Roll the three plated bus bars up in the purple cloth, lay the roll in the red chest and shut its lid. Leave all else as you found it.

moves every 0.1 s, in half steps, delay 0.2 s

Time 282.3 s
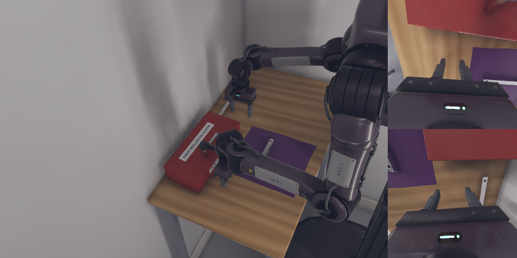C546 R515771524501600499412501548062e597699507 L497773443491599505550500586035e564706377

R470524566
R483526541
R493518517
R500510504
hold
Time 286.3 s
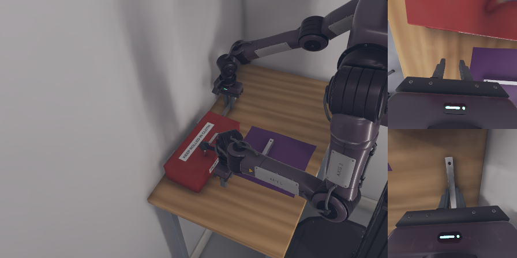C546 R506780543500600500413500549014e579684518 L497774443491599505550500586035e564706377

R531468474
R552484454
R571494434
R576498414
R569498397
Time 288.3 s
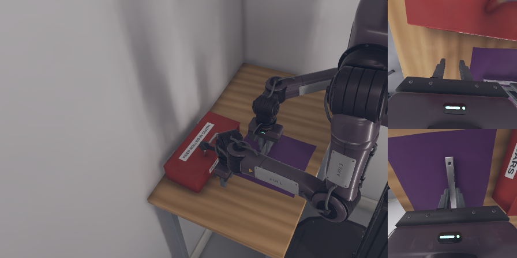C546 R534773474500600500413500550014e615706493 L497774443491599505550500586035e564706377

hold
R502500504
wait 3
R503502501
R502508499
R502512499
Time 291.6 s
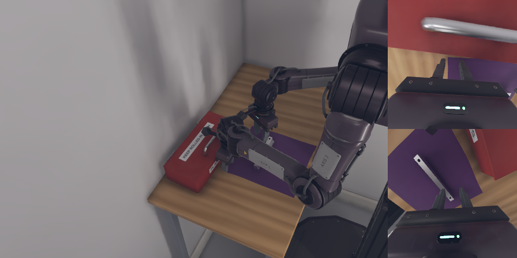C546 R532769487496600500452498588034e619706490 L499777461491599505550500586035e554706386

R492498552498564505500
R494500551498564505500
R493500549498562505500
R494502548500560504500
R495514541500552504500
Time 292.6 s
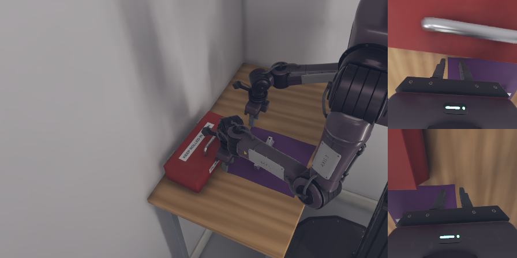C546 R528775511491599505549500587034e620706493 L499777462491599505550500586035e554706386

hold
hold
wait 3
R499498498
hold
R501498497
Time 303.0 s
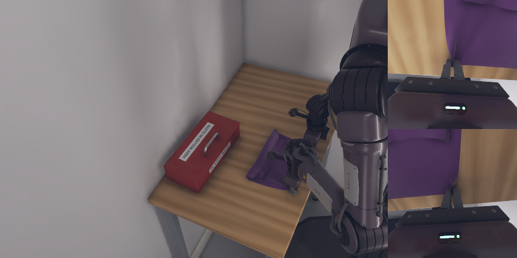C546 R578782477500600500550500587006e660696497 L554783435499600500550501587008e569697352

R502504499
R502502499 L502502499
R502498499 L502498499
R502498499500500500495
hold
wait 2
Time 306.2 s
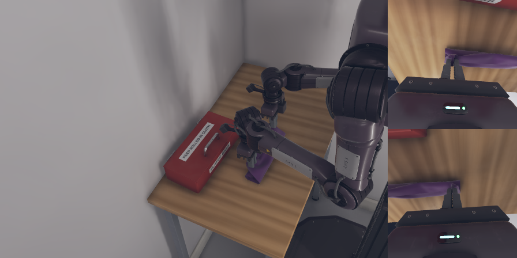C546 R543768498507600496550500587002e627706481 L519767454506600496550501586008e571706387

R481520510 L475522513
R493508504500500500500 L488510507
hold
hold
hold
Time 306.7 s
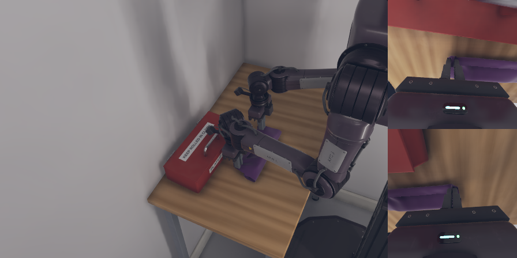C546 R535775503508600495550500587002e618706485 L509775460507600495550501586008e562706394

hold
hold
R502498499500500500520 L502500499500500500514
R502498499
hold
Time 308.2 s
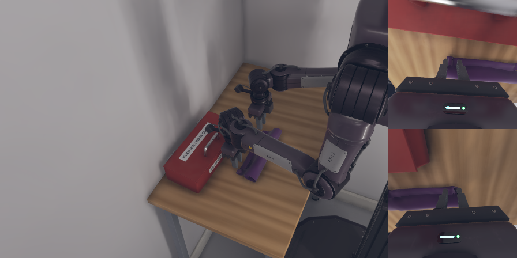C546 R534772504504600497549500587022e619706486 L508772460504600497551501586022e562706393

R487468509508454514500 L528494514501546502500
R487468509509444516500 L535498520500558500540
R487468509509440516500 L539498522500564500540
R487466509507440517500 L541498521500564500540
R487466509507440517500 L542500518500564500537
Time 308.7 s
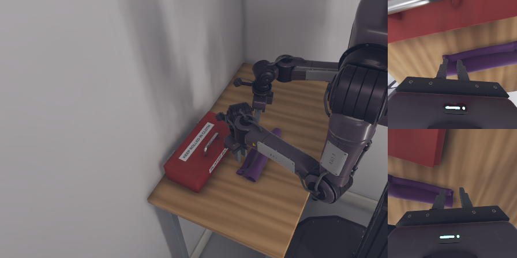C546 R530762507490599503515498599034e623706488 L512768464500600500579500562022e562706391

R487466509509438516500e487500498 L542500518500564500500
R487466509509438516500 L540498519500564500500
R485466510509442516500 L538498520499562498500
R488472507508448514500 L540500519499562498500e486498521
R491476505506458511500 L539500518500560500500
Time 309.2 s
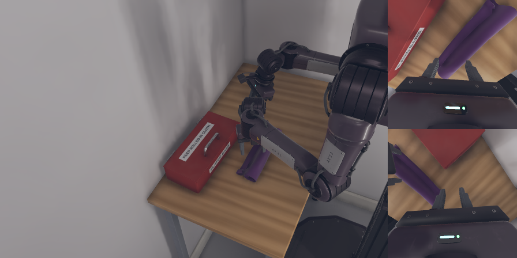C546 R526753511473596500458488590034e622706487 L524768469499600500600501503066e561706392

R495484503504472507500 L531498515500548500500
R497492499502486504500 L525500509499536498500
R499496498501494502500 L516498505500522500500
R502496499 L508498502500510500500
L502498499502504499500
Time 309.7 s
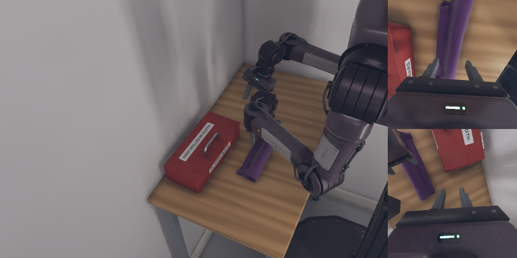C546 R524748512465594494431479570034e617706484 L533769474500600499589500454066e558706396

hold
L501500497
hold
L502500499500500500476
L502504499
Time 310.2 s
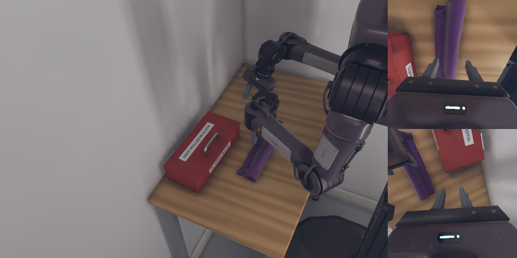C546 R524748512465593493431479569034e616706484 L534768475500600500586500450066e558706396

L501508497
L501518497
L502526499
L502532499
L502536499
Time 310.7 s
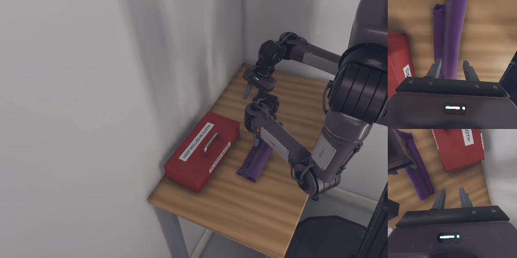C546 R524748512465593493431479569034e616706484 L534772475500600500586500450047e556705395

L501534497
L501528497
L501520497
L504512498
hold
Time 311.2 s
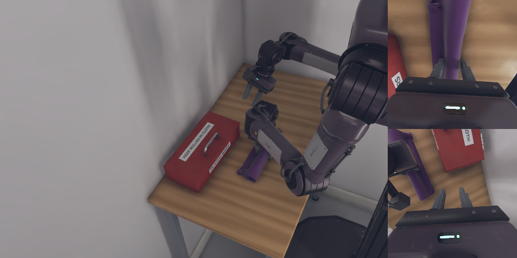C546 R524748512465593493431479569034e616706484 L533781474500600500587500450042e549704394

L502500499
L502500499500500500460
L501500497500500500460
L502498499500500500460
hold
L502498499500500500490
L499500498500500500491
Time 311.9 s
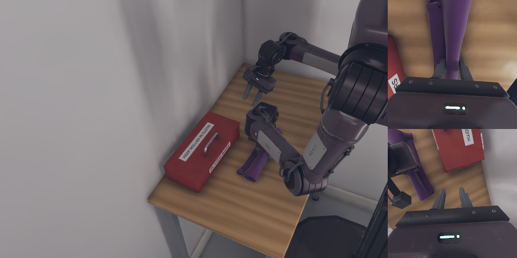C546 R524748512465593493431479569034e616706484 L534782474500600500586500450027e548704394

L499500498500500500491
L501500497500500500491
hold
hold
hold
hold
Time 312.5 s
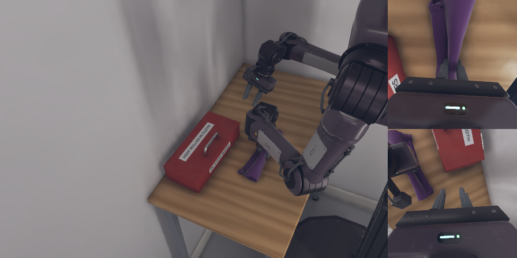C546 R524748512465593493431479569034e616706484 L534782475500600500586500450019e548704394

hold
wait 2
L502494499
L502486499
L501470502
L502458499501500502500
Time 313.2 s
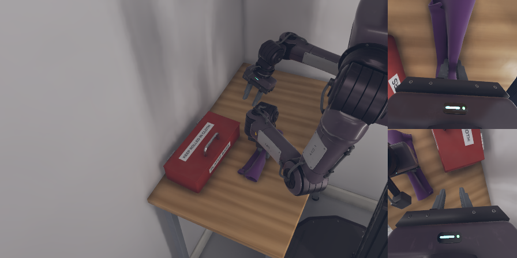C546 R524748512465593493431479569034e616706484 L534782474500600499586499450018e548704394

L497450495
L488440486502500504500
L475438475504500507500
L461442462505502509500
R498498496 L446452447506504511500
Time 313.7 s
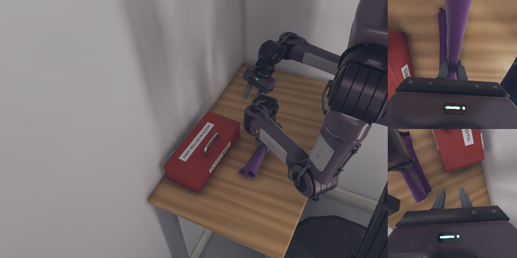C546 R524748512465593493431479569034e616706484 L533771473499600501586501450018e555706393

R495498491500498500500 L439460437508504514500
R484500479498496501500 L436472437509502516500
R469500464497494504500 L438484440508502514500
R455500449497490506500 L448492451506502511500
R444498439497486506500 L464496463505502509500
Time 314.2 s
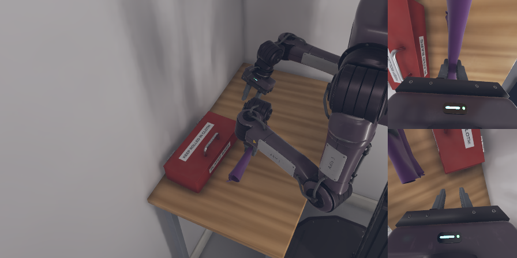C546 R522748510465593492430479568034e615706484 L518759459488599508584514448018e559706382

R441498432496484509500 L480496479503502505500
R437498429496484509500 L490496490502502504500
R438500431496486509500
R442498434496486509500
R454498443495488507500
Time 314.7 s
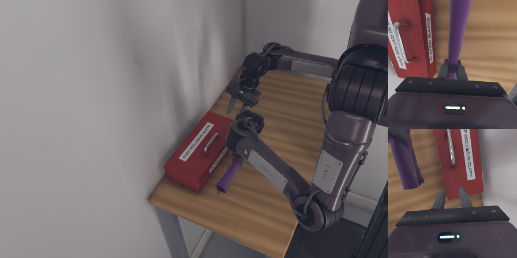C546 R505748494461591484423477560034e610705490 L508759450481598512582522447018e551702369

R464498458496492505500
R480498475497494504500 L504496498
R492496489
hold
R504498500
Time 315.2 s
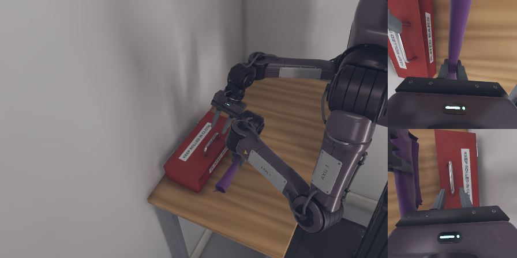C546 R493748480458588477419475553034e602703492 L508759450481597512582522447018e551702368

hold
hold
hold
hold
hold
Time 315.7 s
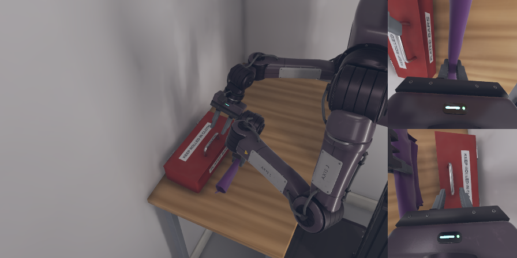C546 R493748480457588477419474553034e601703492 L508759450481597512582522447018e551702368

L504496503
hold
hold
hold
hold
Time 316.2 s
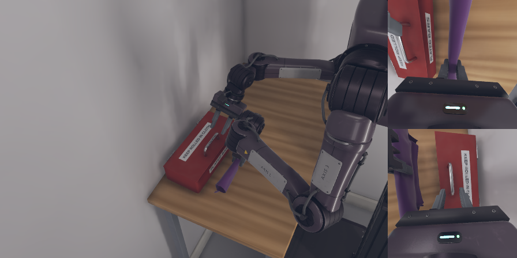C546 R493748480458588477419474553034e601703492 L508759451481597512582522447018e550702369

hold
R502504499
R498512496
R492522493
R486528491501502502500
R486528491
R490524494500502500500
R495514496
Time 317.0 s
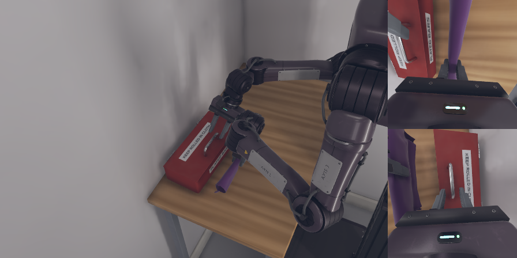C546 R490753478457587477419474553034e600703494 L508759451481597512582522447018e550702369

R499504498
hold
hold
R504498500500500500466
hold
hold
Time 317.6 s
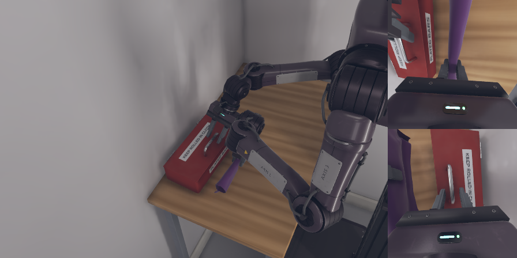C546 R488757477457588478420474554034e599702495 L508759451481597512582522447018e551702369

hold
hold
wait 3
R501494502
R499490503501500502500
R494480506502502504500
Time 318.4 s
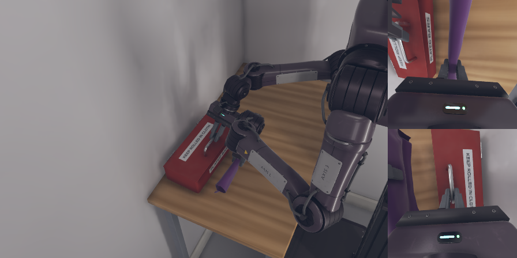C546 R488757477457588478419474553010e599702495 L508759451481597512582522447018e550702369

R490470507504502507500
R483462511505502509500
R479458516505502509500
R472456520505502509500
R468460522506502511500
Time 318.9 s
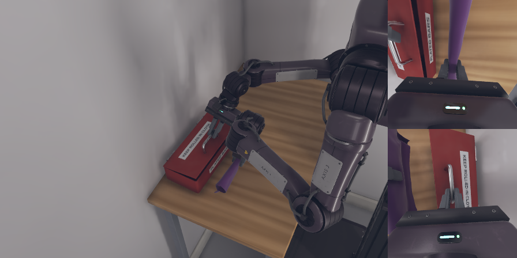C546 R487752478455587479420471552010e598702496 L508759451481597512582522447018e551702369

R466464525506500511500
R466468525506500511500
R462472527505500509500e478490510
R462476527505500509500 Le492500502
R463480529507500508500
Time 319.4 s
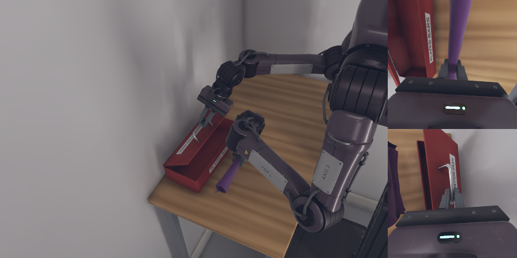C546 R478742484448584484423462551010e594700498 L508759451481597512582522447018e550702369

R465484528507500510500
R469488523505500509500 L504496500
R478492519504500507500
R487494514
R494496510502500504500
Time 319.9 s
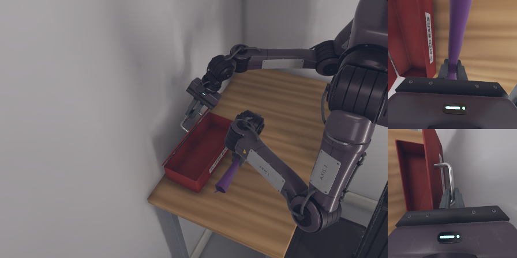C546 R468737490443581487426455550010e588696502 L508759451481597512582522447018e549702369

R498496505
R502496504
hold
hold
hold
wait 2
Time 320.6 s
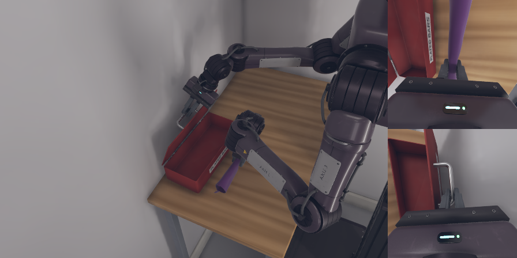C546 R465737492441580488427453549010e586695503 L508759450481597512582522447018e550702368

L499496503
L495498507
L487500514
L481500519
L473502526
L467504531
L463502533
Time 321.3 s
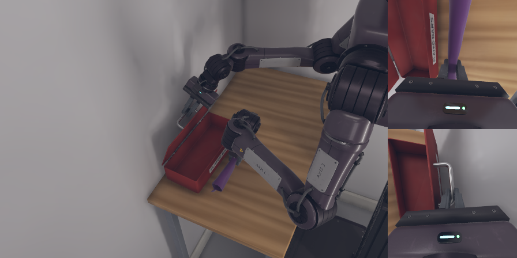C546 R465737492441580488427453549010e586695503 L504760453481598512582522447018e547702371

L462498534
L463498533
L463496533
L461496533501500502500
L461496533502500504500
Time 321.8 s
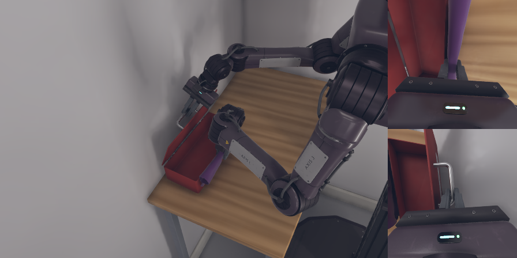C546 R465737492441580488427453549010e586695503 L494762462481598512582522447018e539701381

L465504532503500505500
L468516529506500506500
L477530521506502506500
L486538517504502507500
L486540517
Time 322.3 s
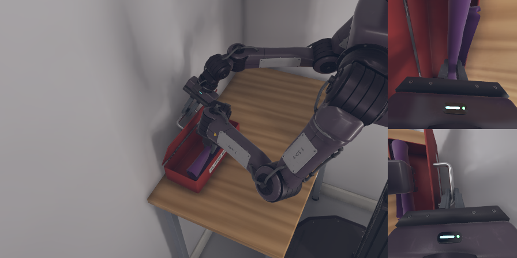C546 R465737492441580488427453549010e587695503 L483764471479597514581525448018e530697387

L484536517502500504500
L487530518
L491524514
L497514511
L498506505
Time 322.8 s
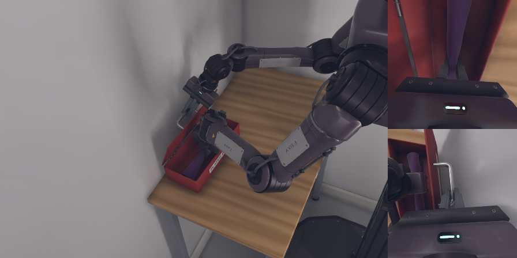C546 R465737492441580488427453549010e587695503 L477776476475596516580529447018e525694391

hold
L504498500
hold
hold
hold
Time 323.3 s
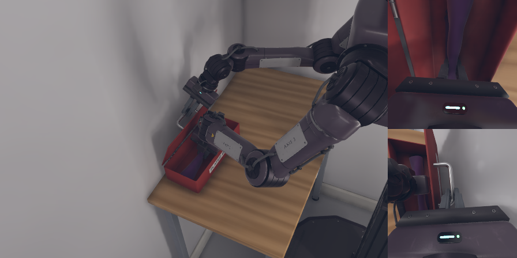C546 R465737492441580488427453549010e587695503 L476779478475596516580530448018e525694394

L504500500500500500513
hold
hold
hold
hold
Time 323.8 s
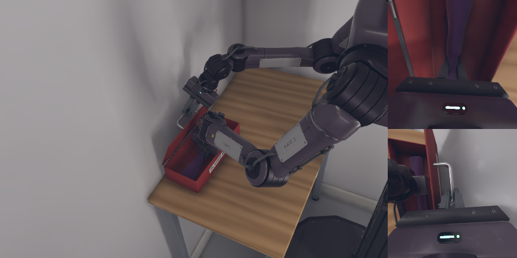C546 R465737492441580488427453549010e587695503 L476779478475596516580530448018e525694394

L502498499
L504494498
L505484497
L510468493
L514448488
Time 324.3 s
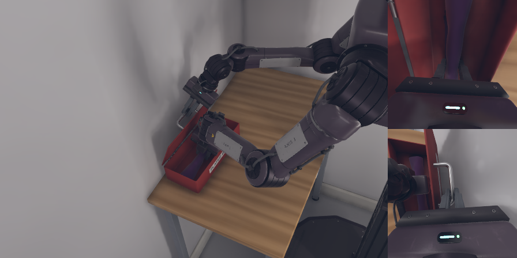C546 R465737492441580488427453549010e587695503 L476779477475596516580530448031e525694394

L521436480501500502500
L528434471502500504500
L535440463502500504500
L544450456
L552462449
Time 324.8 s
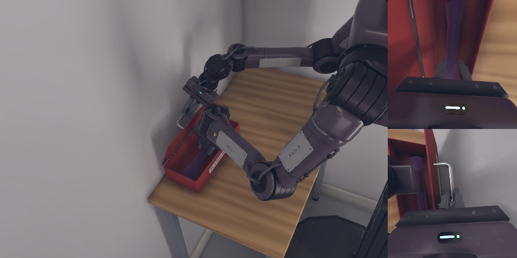C546 R465737492441580488427453549010e587695503 L481765473474595517579531448031e528696385

L555472446
L556480445498500501540
L558488444498500501540
L556492445500500500540
L554496448500500500540
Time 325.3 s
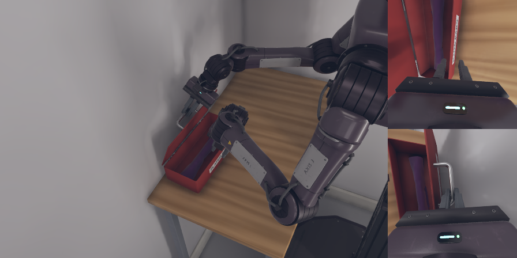C546 R465737492441580488427452549010e587695503 L494755458473595518579532448031e538699370

L544498456500500500540
L531498470500500500540
L519498485500500500540
hold
hold
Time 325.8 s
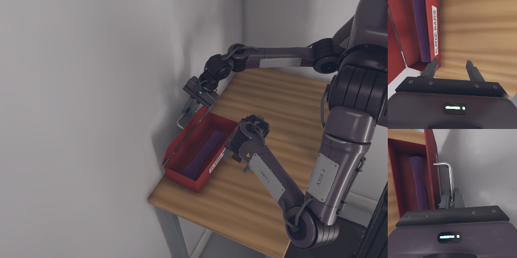C546 R465737492440579488427452549010e587695503 L506754445473594518579533448071e544695354

L503500501
hold
hold
hold
hold
R507496501
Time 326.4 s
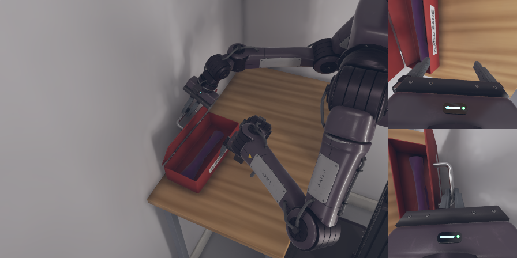C546 R465737492441580488427453549010e586695503 L507754444473594518579533448110e544694353

R512498498499500498500
R520498491498500496500
R527500488497500495500
R534504484497500495500
R540510478496500493500
R544516476495500491500
